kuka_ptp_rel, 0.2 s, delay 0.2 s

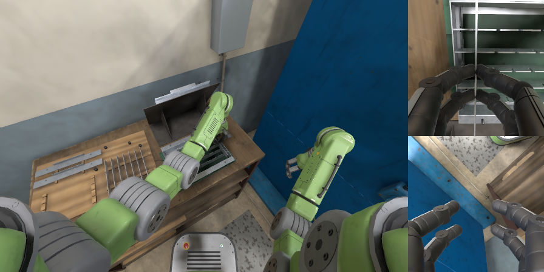R joints 35 -17 58 75 110 160 -2, 385 -410 107, 0 0 -100, 22 97 0, 40, tips 18 -28 146, 18 28 147, -18 28 147, -18 -28 147. L joints -28 45 1 57 132 131 99, 579 -62 90, -1 1 -100, -48 88 1, 0, tips 19 5 146, 18 -6 146, -18 -6 146, -18 5 145. Torso joints 789. Base. Head 0 53. Camera 99 6 768, 60 0 -80, 0 -100 0

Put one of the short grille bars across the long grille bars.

R: PTP_REL {A1 0.02, A2 0.05, A3 -0.04, A4 -0.03, A5 0.03, A6 -0.02, A7 0.00}
R: GRIP(40.1)
L: PTP_REL {A1 -0.02, A2 0.06, A3 -0.04, A4 -0.05, A5 0.02, A6 -0.05, A7 0.05}
